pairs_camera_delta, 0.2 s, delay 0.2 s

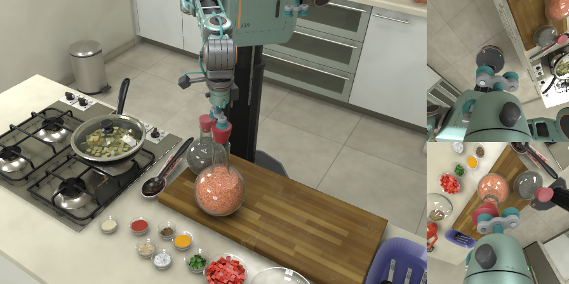R 13 -57 1114, -1 77 64, -38 -59 71, 0. L 240 -372 1249, -1 77 64, -98 13 -17, 40. Camera 999, 1 -77 -64

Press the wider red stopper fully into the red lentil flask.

R: position x=-1 y=-1 z=+4 rotation rx=+1.4 ry=-0.3 rz=+0.4 | L: position x=-1 y=+0 z=+0
